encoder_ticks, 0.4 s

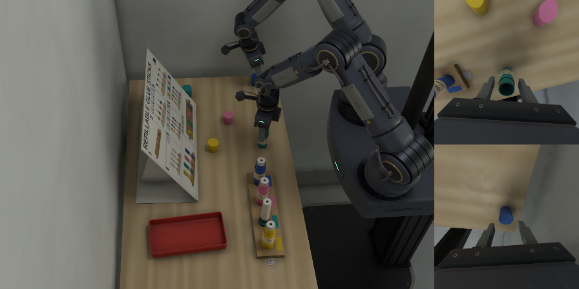R joints 20 37 -13 101 -27 48 -21, 364 -422 65, -26 -5 -97, 20 -98 0, 52. L joints -52 63 -13 92 -5 40 26, 377 -121 69, 0 0 -100, -39 -92 0, 52. Torso joints 557. Base. Camera 636 1059 1430, -6 -64 -77, -100 7 1
2275,2465,1901,3195,1743,2596,1813,52,1453,2766,1906,3099,1995,2498,2347,52,557,0,0,2048

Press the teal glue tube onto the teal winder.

2275,2465,1901,3195,1743,2596,1813,52,1460,2790,1906,3099,1994,2473,2348,12,557,0,0,2048
